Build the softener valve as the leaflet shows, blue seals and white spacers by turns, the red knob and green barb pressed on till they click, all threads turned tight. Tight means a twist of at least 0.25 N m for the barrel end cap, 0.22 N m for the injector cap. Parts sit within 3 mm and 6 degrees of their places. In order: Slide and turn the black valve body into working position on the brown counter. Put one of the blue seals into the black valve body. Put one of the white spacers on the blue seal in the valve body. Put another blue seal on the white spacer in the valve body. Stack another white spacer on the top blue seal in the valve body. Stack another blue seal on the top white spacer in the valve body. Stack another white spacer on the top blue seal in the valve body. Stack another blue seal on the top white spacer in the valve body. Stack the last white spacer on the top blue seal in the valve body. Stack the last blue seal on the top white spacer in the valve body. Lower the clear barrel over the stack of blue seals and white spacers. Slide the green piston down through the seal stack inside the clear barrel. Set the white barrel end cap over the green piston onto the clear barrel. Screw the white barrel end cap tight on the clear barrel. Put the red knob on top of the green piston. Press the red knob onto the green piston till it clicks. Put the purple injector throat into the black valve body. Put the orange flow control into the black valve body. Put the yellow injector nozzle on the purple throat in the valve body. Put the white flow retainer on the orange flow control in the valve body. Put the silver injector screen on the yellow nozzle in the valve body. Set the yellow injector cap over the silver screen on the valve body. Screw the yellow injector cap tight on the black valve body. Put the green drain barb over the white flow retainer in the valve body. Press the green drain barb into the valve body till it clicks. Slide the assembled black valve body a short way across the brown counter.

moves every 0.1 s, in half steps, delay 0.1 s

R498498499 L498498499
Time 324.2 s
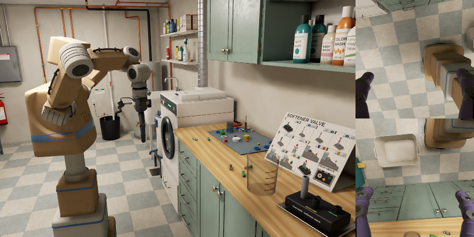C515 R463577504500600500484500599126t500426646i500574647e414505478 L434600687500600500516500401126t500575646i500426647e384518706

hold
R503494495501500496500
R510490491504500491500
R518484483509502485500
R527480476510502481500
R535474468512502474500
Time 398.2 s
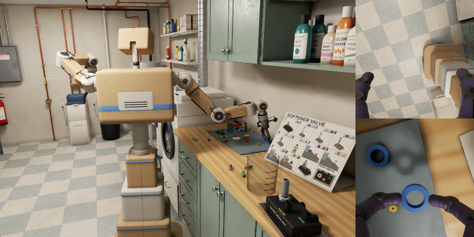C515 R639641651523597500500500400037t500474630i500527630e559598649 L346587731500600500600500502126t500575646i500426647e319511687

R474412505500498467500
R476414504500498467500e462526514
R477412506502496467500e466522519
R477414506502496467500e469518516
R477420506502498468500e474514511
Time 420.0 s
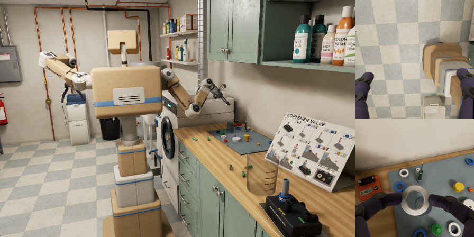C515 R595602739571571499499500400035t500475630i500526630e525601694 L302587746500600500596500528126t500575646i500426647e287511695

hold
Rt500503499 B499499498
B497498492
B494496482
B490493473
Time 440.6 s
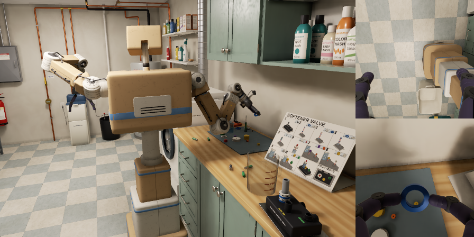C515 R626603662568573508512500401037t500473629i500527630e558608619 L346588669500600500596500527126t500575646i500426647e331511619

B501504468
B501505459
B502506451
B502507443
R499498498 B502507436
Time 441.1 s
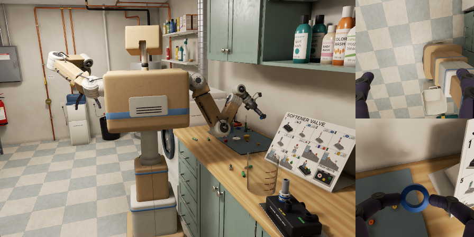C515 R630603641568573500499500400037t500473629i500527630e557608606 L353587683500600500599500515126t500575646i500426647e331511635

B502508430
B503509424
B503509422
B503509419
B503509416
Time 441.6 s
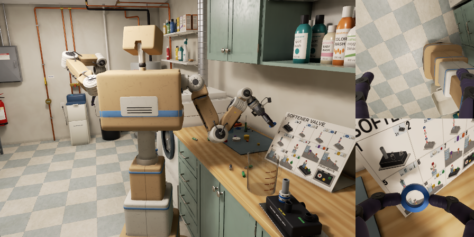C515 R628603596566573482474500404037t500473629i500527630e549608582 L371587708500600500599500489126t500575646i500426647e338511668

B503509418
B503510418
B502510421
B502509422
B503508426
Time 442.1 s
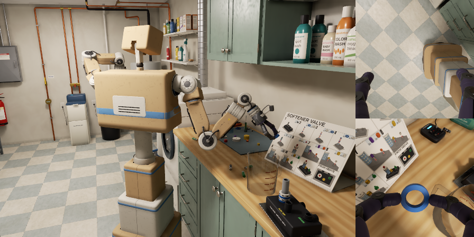C515 R612603546557573463446500416037t500473629i500527630e532608556 L401588730500600500591500459126t500575646i500426647e357511702

B503508430
B502507439
B502506446
B502505453
B501504463
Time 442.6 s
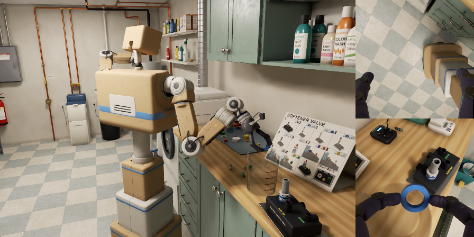C515 R589603511547573450427500432037t500473629i500527630e514608540 L429588741500600500579500438126t500575646i500426647e379511724

B500504470
B500503479
B500501489
hold
hold
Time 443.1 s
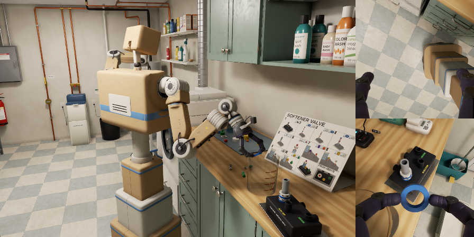C515 R577603498542573446421500439037t500473629i500527630e505608535 L440588743500600500572500431126t500575646i500426647e389511731

hold
hold
R504502493503498503500
R515508486508496506500
R530516474515494511500
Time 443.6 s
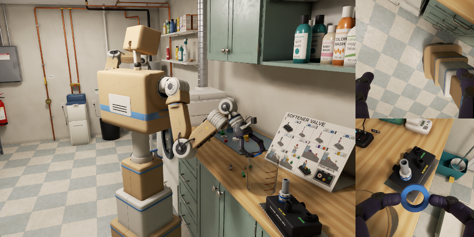C515 R577603498541574447421500439037t500473629i500527630e506608535 L440588743500600500572500431126t500575646i500426647e389511731

R540522465518492514500
R548526461521488517500
R548526461522488519500
R546524461522488521500
R542520464520490522500
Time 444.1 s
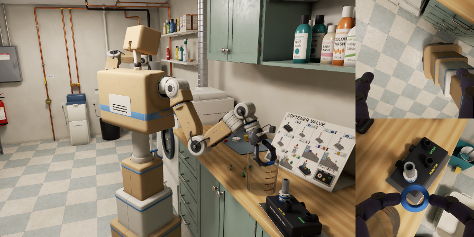C515 R588610490534587464426501432037t500473629i500527630e525604537 L440588743500600500572500431126t500575646i500426647e389511731

R537518468520490522500
R532516473520490522500
R527514478520492520500
R522514482518492520500
R513512488514494515500
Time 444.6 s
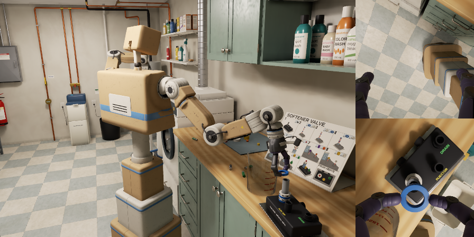C515 R598616483517597485433500426037t500473629i500527630e541588531 L441587743500600500572500431126t500575646i500426647e389511731

R507508494508496508500
R501502498
R498498499500500500500
hold
hold
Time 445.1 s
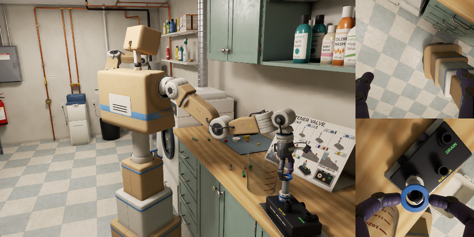C515 R600619481509599492435500424037t500473629i500527630e546581528 L440587743500600500572500431126t500575646i500426647e389511731

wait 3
R496496499
hold
Rt500502500i500495498
hold
hold
R498498501
R498500501
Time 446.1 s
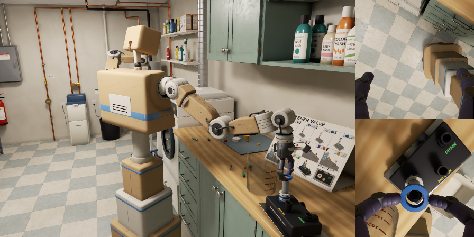C515 R600619481510599492435500424037t500473630i500526629e546581528 L440587743500600500572500431126t500575646i500426647e389511731

R496502501
R496506501
R496510501
R498516501
R498524501
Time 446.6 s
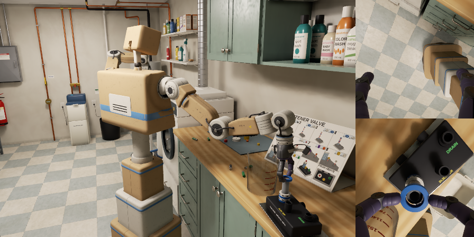C515 R600621481510599492435500424037t500473630i500526629e545581528 L440587743500600500572500431126t500575646i500426647e389511731

R496530501
R496536501
R496538499
R498532499
R498524501
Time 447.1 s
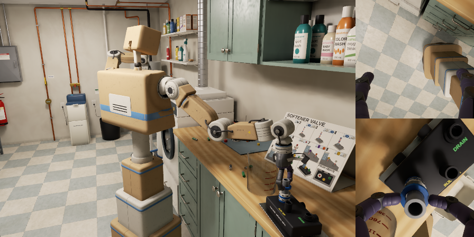C515 R600630481509599492435500424037t500473630i500526629e544584529 L440587743500600500572500431126t500575646i500426647e389511731

R496516501
R496508501
hold
hold
hold
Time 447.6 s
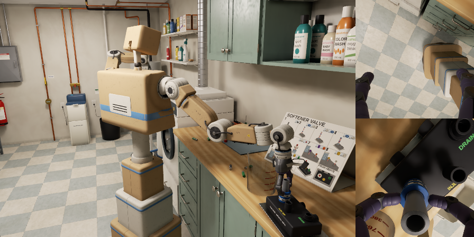C515 R600635481510599492435500424037t500473630i500526629e544585530 L440587743500600500572500431126t500575646i500426647e389511731

Rt500502500i500498500
R498498499500498500500t500500501i500499500
R498496499t500498500i500502500
R498494501500502500500t500495500i500504500
R498488501500502500500i500504501
R499478498
R503462495498494499500i500502501
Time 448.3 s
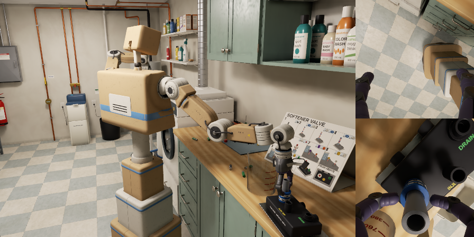C515 R600634481509599492435500424044t500469630i500530630e544585530 L441587743500600500572500431126t500575646i500426647e389511731

R508444492497490495500
R517428495494486491500
R523418502491482488500i500501500
R531416515490478486500
R533424524492476486500
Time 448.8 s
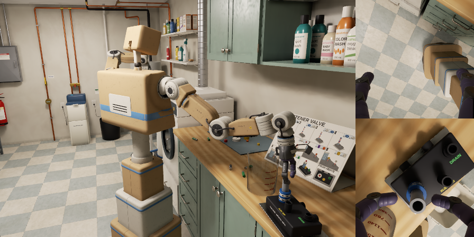C515 R605619480516598489443500418047t500468630i500531631e546582529 L440587743500600500572500431126t500575646i500426647e389511731

R525444526495482489500
R516462521496488491500
R507480511
hold
hold
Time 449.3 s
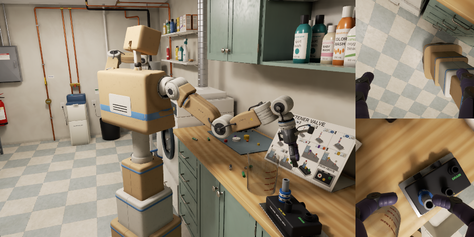C515 R611607486526595486455499411048t500468630i500532631e549581532 L441587743500600500572500431126t500575646i500426647e389511731

hold
hold
B502503506
B505509516
B508517528
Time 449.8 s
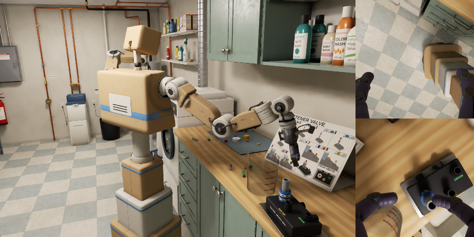C515 R613607488526596487456500410048t500468630i500532631e549581533 L439587743500600500573500432126t500575646i500426647e388511731

B510523539
B513529549
B516534558
B517539567
B518542572
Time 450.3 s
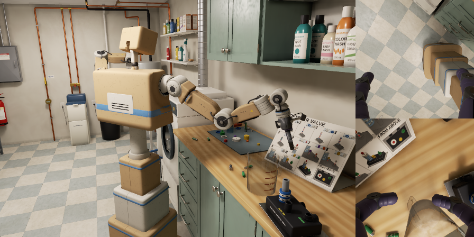C515 R625606534528596491472500404048t500468630i500532631e555581563 L410588756500600500584500445126t500575646i500426647e365511734

B520547578
B520547580
B520547580
B520548580
B519545575
